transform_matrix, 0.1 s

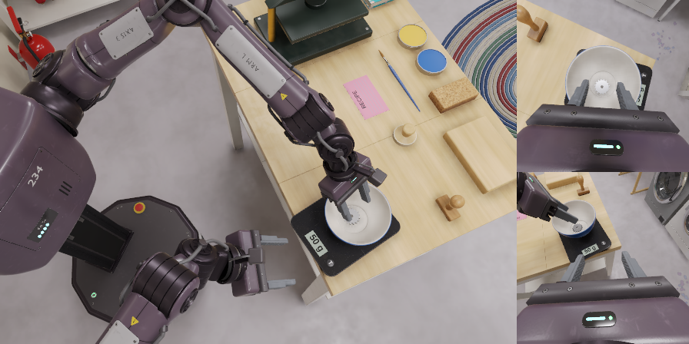R 582 79 159, 64 38 -67, 51 -86 0, 69. L 687 260 101, 46 -22 -86, -43 -90 0, 52. Camera 604 -41 935, -17 33 -93, 93 37 -4
right matrix: 0.578 0.508 0.639 0.582 0.340 -0.862 0.377 0.079 0.742 -0.001 -0.671 0.159; gripper: 0.069
left matrix: 0.779 -0.431 0.456 0.687 -0.373 -0.903 -0.215 0.260 0.504 -0.003 -0.863 0.101; gripper: 0.052

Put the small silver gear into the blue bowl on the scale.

right matrix: 0.578 0.507 0.639 0.582 0.340 -0.862 0.377 0.079 0.742 0.000 -0.671 0.159
left matrix: 0.764 -0.423 0.487 0.668 -0.356 -0.906 -0.227 0.269 0.537 0.000 -0.843 0.141; gripper: 0.085
